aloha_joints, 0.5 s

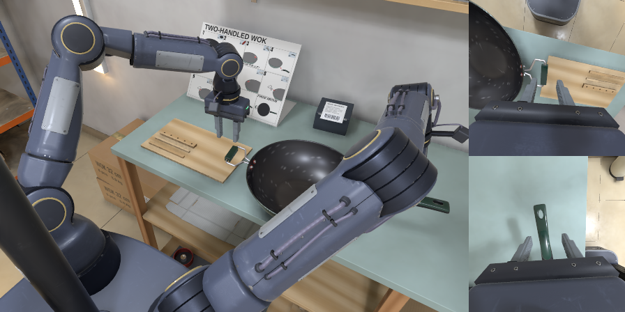R joints 21 40 19 62 -55 78 -91, 578 -451 179, 3 -37 -93, -100 -8 0, 61. L joints -10 45 26 77 -36 76 50, 517 33 170, 0 0 -100, -12 99 -1, 39. Torso joints 528. Base. Camera -97 -351 746, 64 38 -67, 51 -86 0
[-0.173, 0.780, 0.448, 1.337, -0.630, 1.324, 0.880, 0.36, 0.371, 0.692, 0.329, 1.083, -0.955, 1.358, -1.583, 0.55, 0.528, 0.000, 0.000, 0.000]

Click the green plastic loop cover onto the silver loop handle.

[-0.165, 0.616, 0.481, 1.371, -0.561, 1.445, 0.848, 0.36, 0.418, 0.569, 0.380, 1.061, -0.929, 1.463, -1.691, 0.55, 0.528, 0.000, 0.000, 0.000]
